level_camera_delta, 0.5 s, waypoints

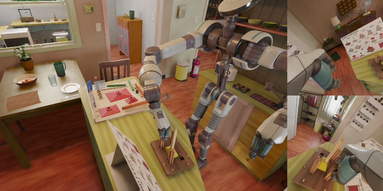R 120 706 632, 3 100 -5, 29 -6 -95, 4, tips 21 40 153, 23 77 155, 8 50 80. L 406 474 365, 0 100 0, 77 0 63, 15, tips 21 -33 153, 23 -83 155, 8 -54 93. Base. Camera 822, 1 56 83, 100 -2 0

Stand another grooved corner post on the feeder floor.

R500502500500500500509t500493500i499506500m500501505 L500500500500500500499t500500500i500501500m500500500 B500500500
